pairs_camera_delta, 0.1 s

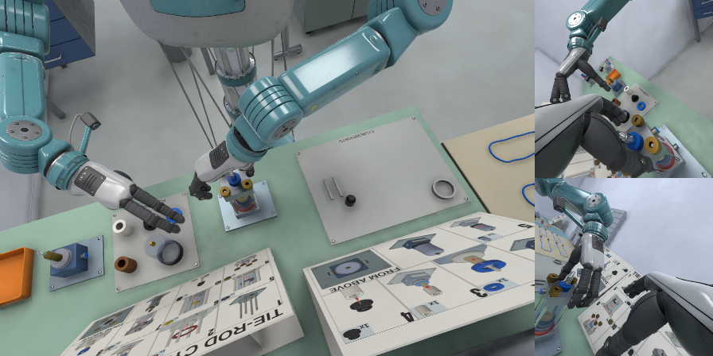R -188 55 512, 54 46 70, 67 27 -69, 96, tips 15 -12 123, 21 106 124, 4 106 125. L -79 11 573, 11 43 90, 95 -31 3, 74, tips 24 0 124, 21 -89 125, 4 -89 125. Base. Camera 669, -10 -43 -90

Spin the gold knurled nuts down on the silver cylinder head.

R: position x=+0 y=+3 z=+0 rotation rx=+0.2 ry=+0.0 rz=+0.0 thumb thumb_x=+0 thumb_y=+0 thumb_z=+0 index index_x=+0 index_y=+0 index_z=+0 middle middle_x=+0 middle_y=+0 middle_z=+0 | L: position x=+17 y=+32 z=-17 rotation rx=+0.0 ry=+0.0 rz=+0.6 grip=-5 thumb thumb_x=-10 thumb_y=-5 thumb_z=+0 index index_x=+1 index_y=+1 index_z=+0 middle middle_x=+0 middle_y=+0 middle_z=+0 | base forward=+0 left=+0 turn_left=+0.0
